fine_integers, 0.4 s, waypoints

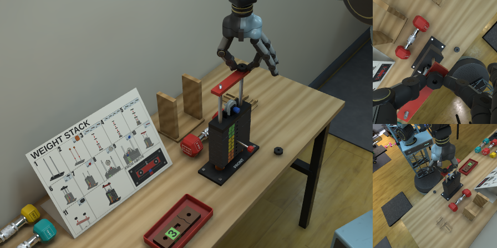R 725 117 376, -1 -3 -100, -61 -79 3, 26, tips 0 -26 175, 30 99 175, 0 24 177, -30 99 175. Camera -249 825 1186, 67 -35 -66, -49 -87 -4
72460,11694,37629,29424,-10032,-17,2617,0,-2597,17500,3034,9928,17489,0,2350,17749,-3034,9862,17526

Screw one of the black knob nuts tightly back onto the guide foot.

72464,11585,37638,27438,-14711,-107,1147,0,241,16293,3034,9903,17503,0,-1903,15527,-3034,9852,17534
